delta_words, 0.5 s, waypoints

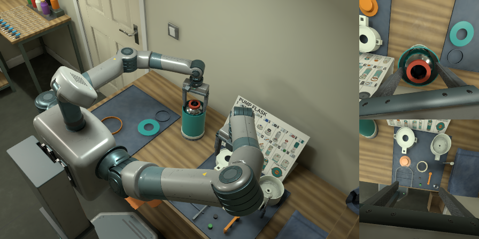R 216 1004 700, 0 100 0, 72 0 -69, 128. L 97 1182 1189, 0 100 1, -91 0 41, 104. Base. Camera 1393, 1 73 68, 100 -1 0

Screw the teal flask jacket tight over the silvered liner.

R right 1 away 1 L right 1 away 1 ccw 1 open 9 B500500500
